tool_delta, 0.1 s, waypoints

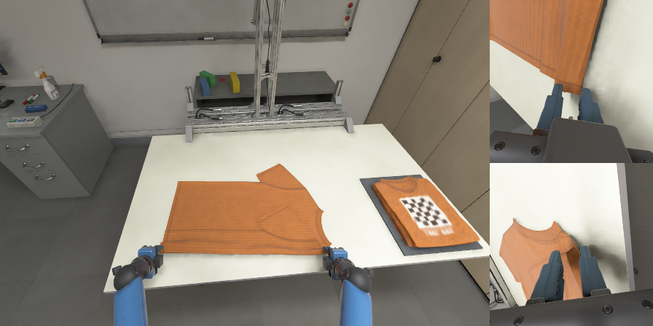R 314 857 368, 0 74 67, 0 67 -74, 24. L -328 857 374, 0 74 67, 0 67 -74, 24. Base. Head 0 45. Camera 892, 0 71 71, 100 0 0

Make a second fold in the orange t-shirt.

R499504487 L501507491501500500500 B500500500
